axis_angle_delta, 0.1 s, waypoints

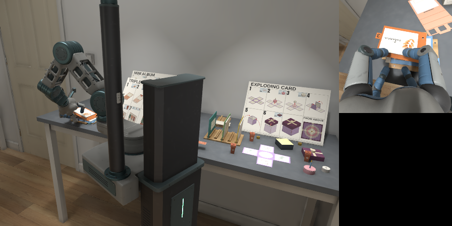R 674 -27 51, 49 -56 -67, -74 13 -66, 57, tips 0 -38 158, 38 0 157, 0 38 157, -38 0 158. Base. Camera -678 553 557, 66 -68 -33, -71 -70 3

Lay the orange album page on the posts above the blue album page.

position: -0.3 0.0 2.8; rotation: 0.85 0.08 -0.52 12.0; gripper: 11.0; thumb: 0.0 -2.7 0.0; index: 2.7 0.0 0.0; middle: 0.0 2.7 0.0; ring: -2.7 0.0 0.0
base: 0.0 0.0 0.0
